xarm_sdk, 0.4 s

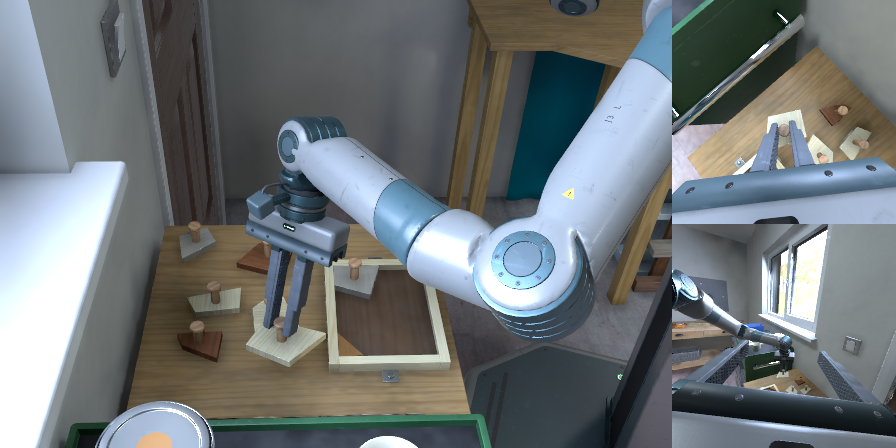R 422 -50 514, 15 99 -7, 98 -15 -8, 128. L 521 474 112, 6 30 -95, 98 -21 0, 20. Camera 247 1128 858, 23 -74 -63, -95 -31 3
right.set_servo_cartesian([421.6, -50.1, 513.6, -132.2, -83.9, 33.5])
right.set_gripper_position(850)
left.set_servo_cartesian([521.4, 473.9, 112.4, -180.0, -18.1, 78.0])
left.set_gripper_position(132)

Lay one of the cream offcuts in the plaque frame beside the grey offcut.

right.set_servo_cartesian([421.3, -50.2, 513.7, -132.6, -84.0, 33.8])
left.set_servo_cartesian([492.0, 412.0, 113.5, -180.2, -17.9, 38.9])
left.set_gripper_position(0)
